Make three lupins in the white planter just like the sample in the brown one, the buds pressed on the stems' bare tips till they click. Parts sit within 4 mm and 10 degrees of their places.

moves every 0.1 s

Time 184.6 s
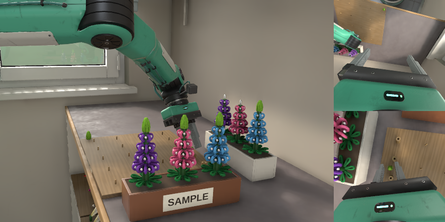C514 R519582460534587463426500433031e470494402 L467485524500600500460500592110e390454569

R499505500
hold
hold
R499499499500500500469
hold
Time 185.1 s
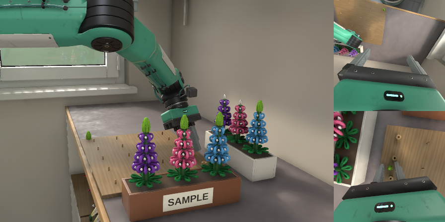C514 R519585460533587463426500433021e470495402 L467485524500600500460500592110e390454569

hold
hold
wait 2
R499491500
R499481500
R501471500500497500500
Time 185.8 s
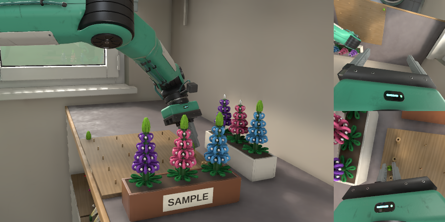C514 R520580460534587463426500432016e470493401 L467485524500600500460500592110e390454569

R505467500500493500500
R512467498500487500500
R517469497500483500500
R517475497500481500500e498486488
R513481498500481500500
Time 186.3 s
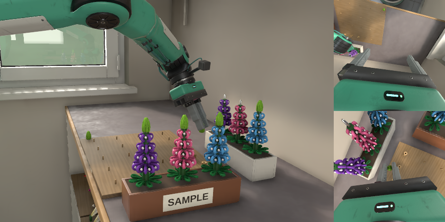C514 R527565460542587473447500415016e470484394 L467485524500600500460500592110e390454569

R511483499500481500500
R511482499500481499500
R512481499500481499500
R513481498500481500500
R514479498500481500500
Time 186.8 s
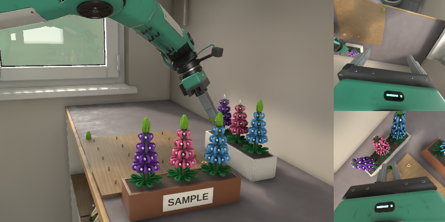C514 R534556459549587489479500402016e468480385 L467485524500600500460500592110e390454569

R514478498500481500500
R513479499500481500500
R513479498500481500500
R513478498500480500500
R513478498500481500500
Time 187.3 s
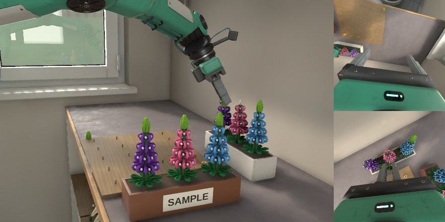C514 R541546459549587507514500401016e466478377 L467485524500600500460500592110e390454569

R513480498500481499500e498497494
R512481499500482499500e499499496
R509484500500486500500
R505489500500491500500
R502494499
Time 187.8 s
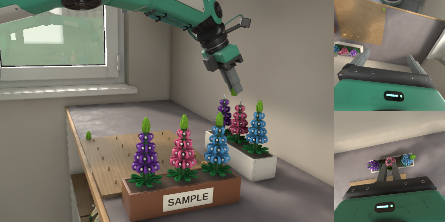C514 R547539458547587518537499407016e465478373 L467485524500600500460500592110e390454569

R500497500500499500500
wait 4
R498499500
hold
R498499501
hold
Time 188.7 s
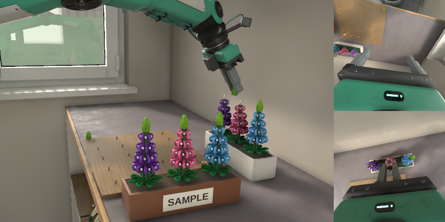C514 R547538458546587518538500407016e465478373 L467485524500600500460500592110e390454569

hold
hold
R505499503
R512499505
R512501505
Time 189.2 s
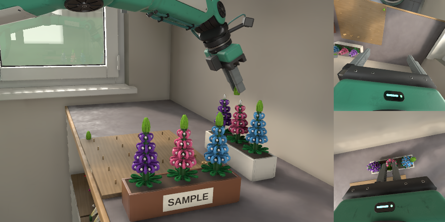C514 R549538459546587518538500407016e466479376 L467485524500600500460500592110e390454569

R508503504
R503503502
R500504501
R499506500
R499507500
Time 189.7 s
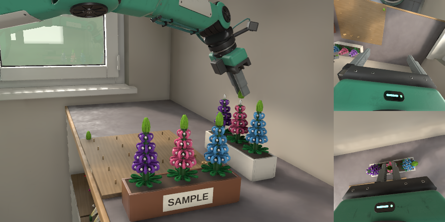C514 R552541461546587518538500407016e467481378 L467485524500600500460500592110e390454569

R498508500
R497508501
R497506501
R498503500
R499501500
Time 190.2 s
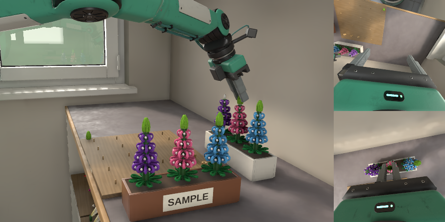C514 R552545461547587518538500407016e467482378 L467485524500600500460500592110e390454569

hold
hold
R499504500
R499507500
R498510500
R499513499
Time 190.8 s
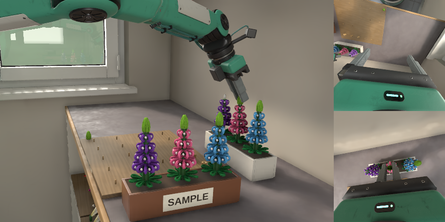C514 R552545461547586519538500407016e467483378 L467485524500600500460500592110e390454569

hold
R499512499
R499508499
R499503499
R499499499
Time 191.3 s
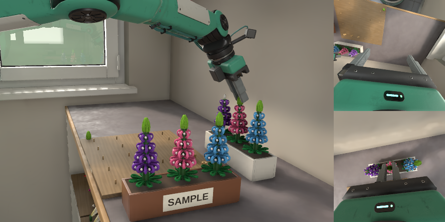C514 R552545461547586519538500407016e467483378 L467485524500600500460500592110e390455569

R498495499
R498494499
R498495500
R498500500
R498503500
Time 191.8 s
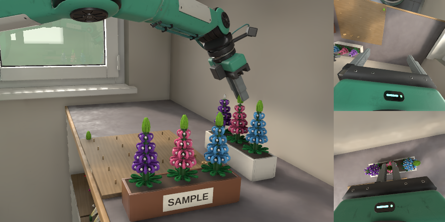C514 R552544461546587519538500407016e467482378 L467485524500600500460500592110e390454569

R499504500
R499502500
hold
hold
R499500500500500500512
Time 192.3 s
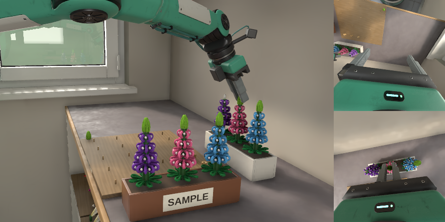C514 R552545461547586519538500407016e467483378 L467485524500600500460500592110e390454569

R497496500
R492488498
R484480497
R471480499e494485488
R459488505
